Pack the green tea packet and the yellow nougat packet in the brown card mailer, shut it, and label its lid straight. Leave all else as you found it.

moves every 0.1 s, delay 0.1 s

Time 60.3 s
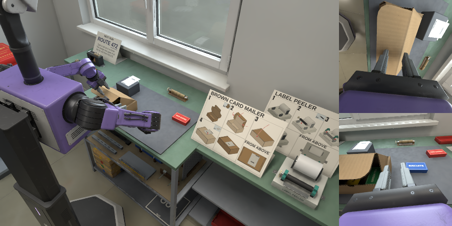C540 R438725528557532576582486445028e483688455 L408715549526591531558459571037e313687542

R521484551463477503500
R508490562463473504500
R497497569465469506500e492485526
R486503573467466509500
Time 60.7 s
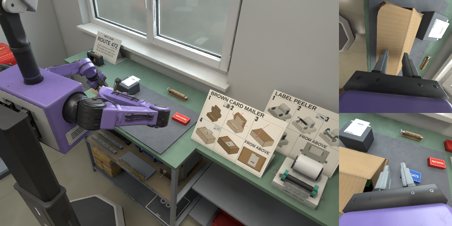C540 R447720541542561567591469471028e490677453 L408715549526591532558459571037e313687542

R479511572469464513500
R475519569471462518500
R475526559474465520500
R478533546479472520500
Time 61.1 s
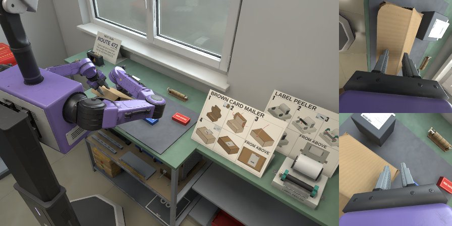C540 R443722562514585551596475515028e483674465 L408715549526591531558459571037e314687542

R482536531485481516500
R487536520
R492529511
R496520506
